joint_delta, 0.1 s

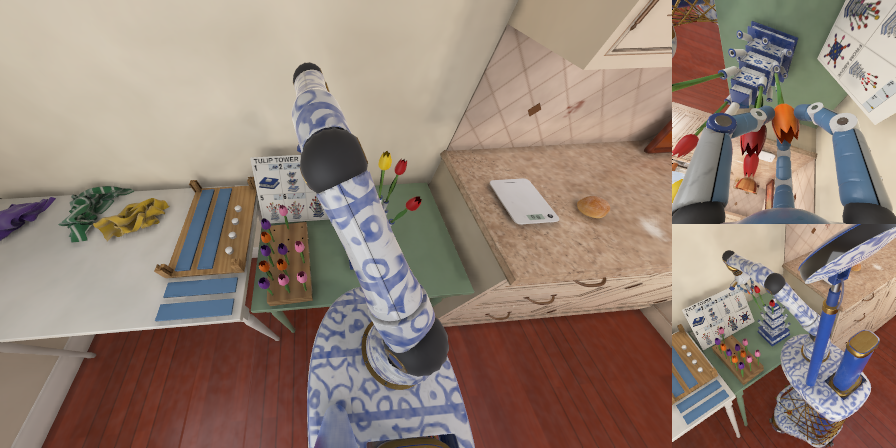R joints -37 41 -36 66 4 88 19, 562 84 388, -10 -33 -94, 97 -23 -3, 28, tips 0 -21 146, 20 11 147, -19 11 146. Torso joints 593. Base. Camera 12 146 866, 57 -4 -82, -7 -100 0

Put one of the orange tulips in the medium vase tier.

R494502502514501486506486t500508497i488495495m510495495 B500500500
